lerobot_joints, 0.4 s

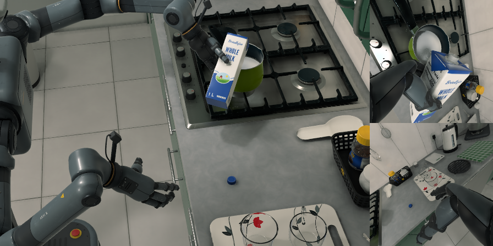R joints -9 57 45 118 -104 85 -104, 469 -376 210, 43 68 -60, 64 -69 -33, 96, tips 17 -13 122, 29 106 124, 6 107 125, -18 107 121. L joints 74 51 -54 70 -93 57 -42, 743 51 198, 50 -83 -24, -25 -41 88, 62, tips 15 -7 124, 27 -86 125, 6 -85 125, -16 -85 121. Torso joints 625. Camera 426 -1386 1379, 9 71 -70, 99 -15 -3
{"right_j1.pos": -9.3, "right_j2.pos": 56.7, "right_j3.pos": 44.8, "right_j4.pos": 117.6, "right_j5.pos": -103.8, "right_j6.pos": 84.8, "right_j7.pos": -104.2, "right_grip.pos": 100, "right_thumb_x.pos": 16.8, "right_thumb_y.pos": -12.7, "right_thumb_z.pos": 121.9, "right_index_x.pos": 29.1, "right_index_y.pos": 105.9, "right_index_z.pos": 123.5, "right_middle_x.pos": 5.6, "right_middle_y.pos": 107.0, "right_middle_z.pos": 124.6, "right_ring_x.pos": -18.0, "right_ring_y.pos": 106.8, "right_ring_z.pos": 121.1, "left_j1.pos": 73.9, "left_j2.pos": 50.8, "left_j3.pos": -54.4, "left_j4.pos": 69.9, "left_j5.pos": -93.3, "left_j6.pos": 57.0, "left_j7.pos": -42.4, "left_grip.pos": 64, "left_thumb_x.pos": 15.4, "left_thumb_y.pos": -7.2, "left_thumb_z.pos": 123.7, "left_index_x.pos": 27.1, "left_index_y.pos": -85.5, "left_index_z.pos": 124.6, "left_middle_x.pos": 5.6, "left_middle_y.pos": -85.4, "left_middle_z.pos": 124.6, "left_ring_x.pos": -15.9, "left_ring_y.pos": -84.5, "left_ring_z.pos": 121.3, "t1.pos": 624.8}

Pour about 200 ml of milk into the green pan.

{"right_j1.pos": -9.4, "right_j2.pos": 56.7, "right_j3.pos": 45.0, "right_j4.pos": 117.7, "right_j5.pos": -103.8, "right_j6.pos": 84.8, "right_j7.pos": -104.2, "right_grip.pos": 100, "right_thumb_x.pos": 16.8, "right_thumb_y.pos": -12.7, "right_thumb_z.pos": 121.9, "right_index_x.pos": 29.1, "right_index_y.pos": 105.9, "right_index_z.pos": 123.5, "right_middle_x.pos": 5.6, "right_middle_y.pos": 107.0, "right_middle_z.pos": 124.6, "right_ring_x.pos": -18.0, "right_ring_y.pos": 106.8, "right_ring_z.pos": 121.1, "left_j1.pos": 73.8, "left_j2.pos": 50.8, "left_j3.pos": -54.3, "left_j4.pos": 70.0, "left_j5.pos": -93.0, "left_j6.pos": 57.0, "left_j7.pos": -42.3, "left_grip.pos": 49, "left_thumb_x.pos": 18.9, "left_thumb_y.pos": -36.2, "left_thumb_z.pos": 119.9, "left_index_x.pos": 26.1, "left_index_y.pos": -67.1, "left_index_z.pos": 122.7, "left_middle_x.pos": 5.6, "left_middle_y.pos": -75.4, "left_middle_z.pos": 123.4, "left_ring_x.pos": -15.8, "left_ring_y.pos": -79.8, "left_ring_z.pos": 121.1, "t1.pos": 624.9}
